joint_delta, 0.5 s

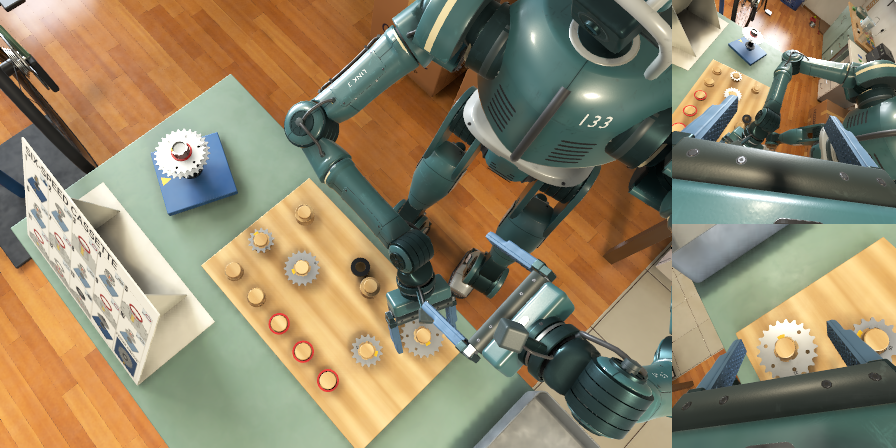R joints 57 24 -80 104 -134 55 23, 457 64 73, 34 54 -77, 85 -53 0, 102. L joints 84 28 -45 84 -56 91 -20, 443 33 449, -26 -81 -53, -95 11 30, 110. Torso joints 427. Base. Camera 665 -16 1084, -27 -18 -95, -61 80 2

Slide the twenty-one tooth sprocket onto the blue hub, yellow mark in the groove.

R477502489490478483499500
